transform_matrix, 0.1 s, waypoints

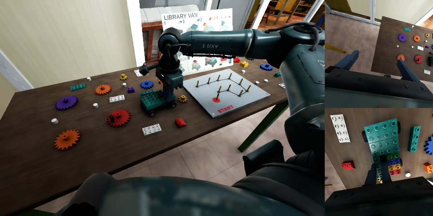R 456 -214 53, 0 0 -100, 100 9 0, 14. L 368 402 340, 56 1 -83, 0 -100 -1, 110. Base. Head -24 46. Camera 102 -33 398, 64 -28 -72, -41 -91 0
right matrix: -0.092 0.996 -0.002 0.456 0.996 0.092 0.003 -0.214 0.003 -0.001 -1.000 0.053; gripper: 0.014
left matrix: 0.826 0.002 0.564 0.368 -0.004 -1.000 0.009 0.402 0.564 -0.009 -0.826 0.340; gripper: 0.110
base: 0.000 0.000 0.000
head: -0.420 0.800

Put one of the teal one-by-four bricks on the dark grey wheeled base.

right matrix: -0.092 0.996 0.005 0.456 0.996 0.092 -0.001 -0.214 -0.001 0.005 -1.000 0.041; gripper: 0.007
left matrix: 0.836 0.002 0.549 0.368 -0.004 -1.000 0.009 0.402 0.549 -0.010 -0.835 0.340
head: -0.414 0.800
